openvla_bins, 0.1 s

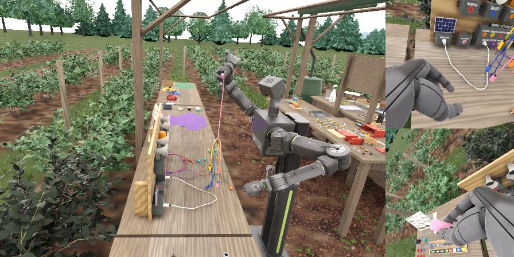R 154 -270 1298, 9 47 -88, -88 45 15, 2, tips 12 28 105, 13 47 106, 5 38 52, -9 36 47, -18 35 43. L 283 305 1275, -2 35 94, 98 -17 9, 12, tips 12 -22 104, 13 -56 105, 5 -37 62, -8 -34 55, -18 -32 50. Base. Camera 1739, 5 -93 -35

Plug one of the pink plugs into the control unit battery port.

124 142 143 128 134 120 1 128 128 128 128 128 128 128 128 128 128 128 128 128 128 128 128 128 128 128 128 128 39 128 128 128 128 128 128 128 128 128 128 128 128 128 128 128 128 128 128
